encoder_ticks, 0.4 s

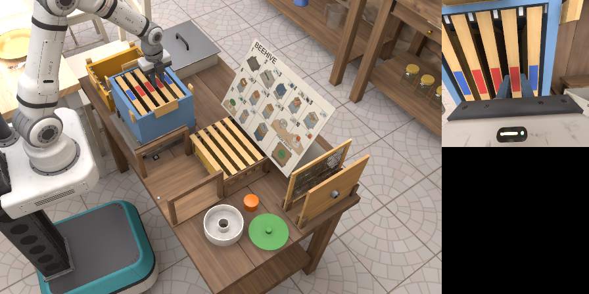R joints -21 23 118 0 39 103, 485 160 227, 0 -1 -100, 99 14 0, 22. Torso joints 520. Base. Camera 226 -966 1288, 25 56 -79, 91 -42 0
1811,2312,3389,2043,2493,3219,22,520,0,0,2048

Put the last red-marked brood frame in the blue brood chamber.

1810,2312,3390,2043,2493,3220,37,520,0,0,2048
